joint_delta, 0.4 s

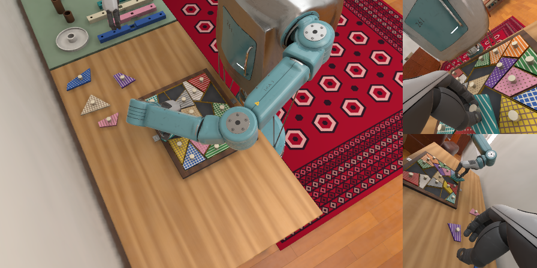R joints 66 78 -55 105 110 -67 -44, 448 -339 182, 0 0 -100, 42 91 0, 25, tips 15 27 124, 21 67 125, 4 66 125. L joints 83 23 -87 73 114 -91 -103, 447 98 77, 0 0 -100, 89 46 0, 8, tips 15 -32 124, 21 -56 126, 4 -53 125. Torso joints 287. Base. Camera 614 622 986, -22 -42 -88, -87 49 -1

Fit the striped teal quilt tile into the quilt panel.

R499499499499500501499501t500500500i500500500m500500500 L505437439501452407290492t501495499i500504498m500500500 B500500500
